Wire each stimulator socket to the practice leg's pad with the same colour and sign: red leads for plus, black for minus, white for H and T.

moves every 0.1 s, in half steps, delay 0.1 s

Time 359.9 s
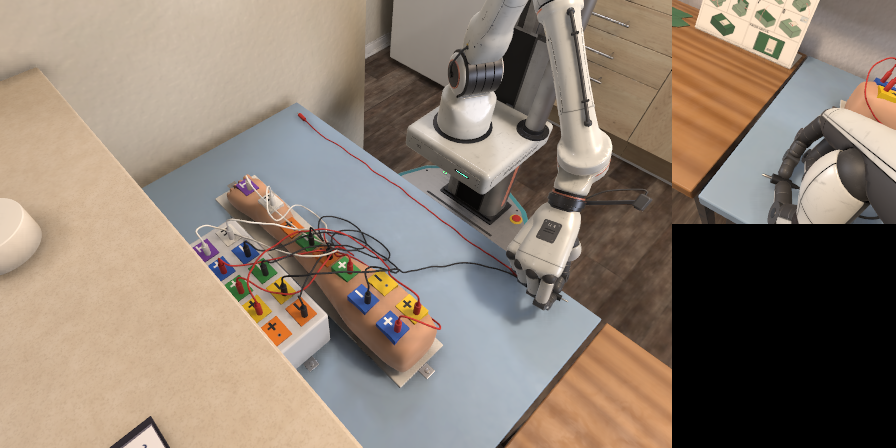C552 R602704361525595480427505432000t524553654i531577656m509563590r486558581l469558573e590586483

R466460508496550454500m500501499r500502499
R467460506496550454500
R466460508495550451500
R467462506495548451500t505519490r499501499
R465464505496546454500
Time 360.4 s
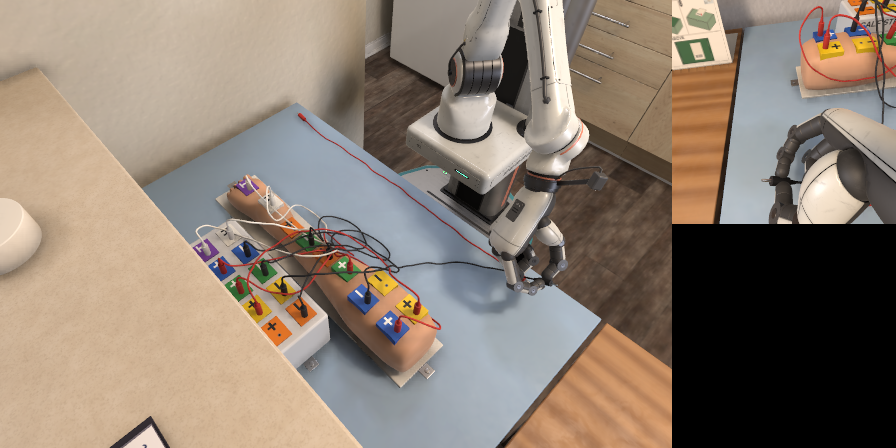C552 R594692361550576458413539469000t523553654i533576656m509564589r486560580l469559572e586583492

R463464504495548451500
R466464504495548451500
R466464504494546450500t506519490
R464464503494546450500i497484490
R461464503492546449500
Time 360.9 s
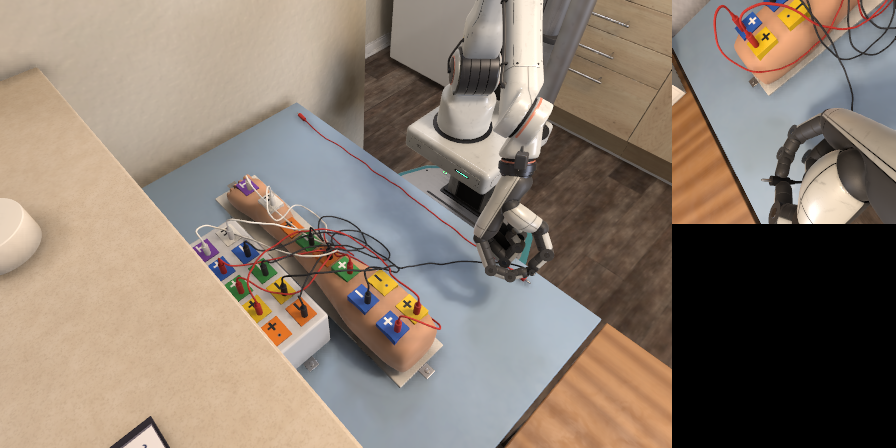C552 R585682360553548430434575502000t524553654i533577656m509564589r485561579l469559572e584582500

R462466502491546451500
R461466501491546451500t505519490i503485492
R461466501490544448500
R459468500490544448500
R459468500489544450500
